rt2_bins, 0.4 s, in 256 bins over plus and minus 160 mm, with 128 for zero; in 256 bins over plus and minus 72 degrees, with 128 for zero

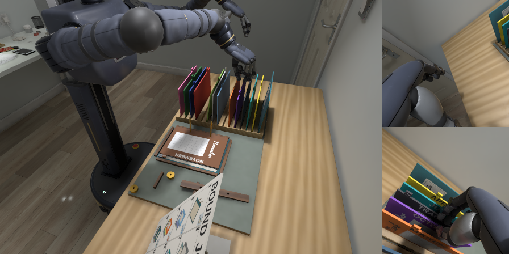R 599 22 190, 6 0 -100, 100 -5 6, 8, tips 15 35 125, 23 58 126, 6 57 126, -10 40 66, -21 39 59. L 514 325 249, 0 0 -100, -100 0 0, 96, tips 15 12 123, 21 -106 124, 4 -106 125, -12 -107 122, -28 -104 102. Base. Camera 634 -723 578, -23 72 -65, 96 29 -2

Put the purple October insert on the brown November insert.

0 131 128 129 128 132 128 234 128 128 128 128 128 128 128 128 128 128 128 128 128 128 128 128 128 128 128 128 128 0 128 128 128 128 128 128 128 128 128 128 128 128 128 128 128 128 128 128
